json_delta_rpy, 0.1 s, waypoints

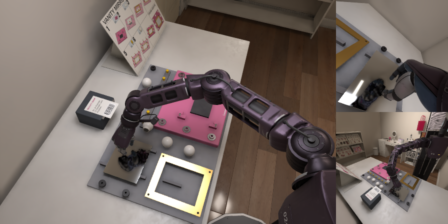R 531 -347 60, -3 -7 -100, 54 84 -7, 17, tips 12 18 105, 13 58 106, 5 37 62, -8 34 56, -18 33 50. Base. Camera 441 109 943, -6 -57 -82, -100 4 4

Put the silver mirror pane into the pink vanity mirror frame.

{"arm": {"position": {"x": 6.0, "y": 19.2, "z": 1.5}, "rotation": {"roll": -8.0, "pitch": 4.1, "yaw": 1.2}, "grip": 0.12, "thumb": {"thumb_x": 0.0, "thumb_y": 4.0, "thumb_z": 0.0}, "index": {"index_x": 0.0, "index_y": -4.0, "index_z": 0.0}, "middle": {"middle_x": 0.0, "middle_y": 0.0, "middle_z": 0.1}, "ring": {"ring_x": 0.0, "ring_y": 0.0, "ring_z": 0.1}, "little": {"little_x": 0.2, "little_y": 0.0, "little_z": 0.1}}, "base": {"forward": -0.1, "left": -0.1, "turn_left": 0.0}}
